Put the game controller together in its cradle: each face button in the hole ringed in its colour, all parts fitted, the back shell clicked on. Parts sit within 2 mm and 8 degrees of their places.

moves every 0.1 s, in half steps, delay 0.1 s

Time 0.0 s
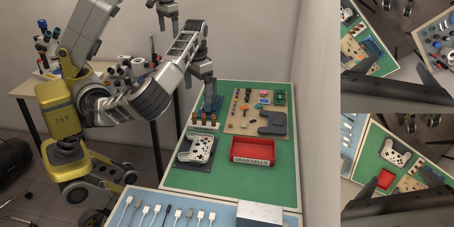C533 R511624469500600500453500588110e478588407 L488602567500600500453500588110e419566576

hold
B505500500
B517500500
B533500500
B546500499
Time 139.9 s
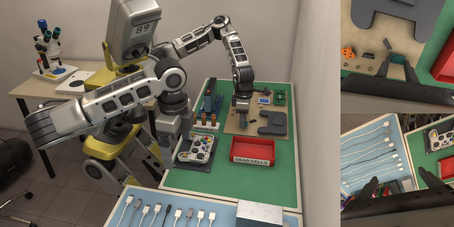C533 R493624398500600500539500592110e424588385 L556679499500600500470500404038e544599566

hold
L500488500
L498472499
L488456489
L471450475
L443456451e492464461
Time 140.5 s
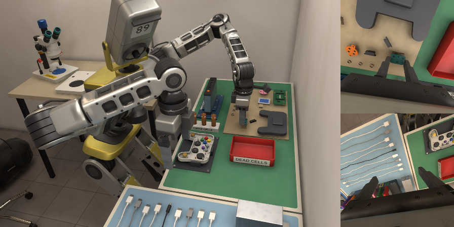C533 R493624398500600500539500592110e424588385 L555673498500600500471500404038e543597566

L416470432e493464435
L404482421e492468419
L402490419e490476413
L401498417e486482406
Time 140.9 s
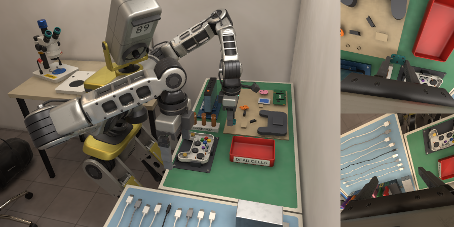C533 R492624398500600500539500592110e424588385 L540666485501600500470500404038e541590554

L404504421e481488405
L418510431e480496416
L435516447499502502500e481502433
L458520465e487506452
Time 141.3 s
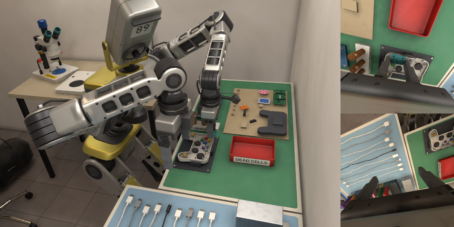C533 R492624398500600500539500592110e424588385 L520667469501600500470501405038e537587534

L475522479
L488518489
L497514497
hold
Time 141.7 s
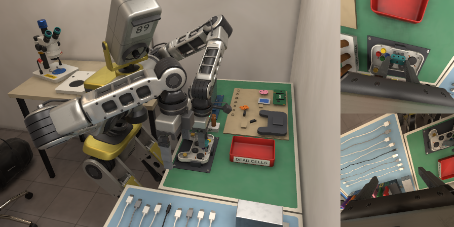C533 R493624398500600500539500592110e424588385 L513671464500600500470500405038e535589527

hold
hold
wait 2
L502504499500498500500
L502508499
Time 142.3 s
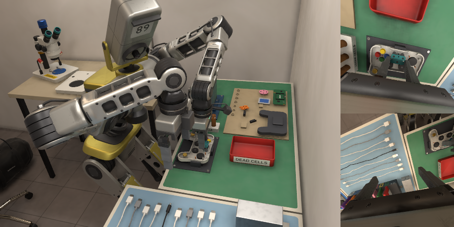C533 R493624398500600500539500592110e424588385 L513672464500600500470500405038e536589526

L502512499500498500500
L500512500
L500510500
L500508500
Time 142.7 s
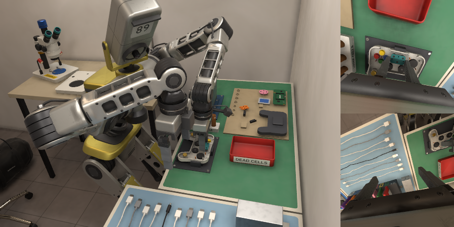C533 R493624398500600500539500592110e424588385 L514674463500600500471500404038e536590526

hold
L500504500
hold
hold
hold
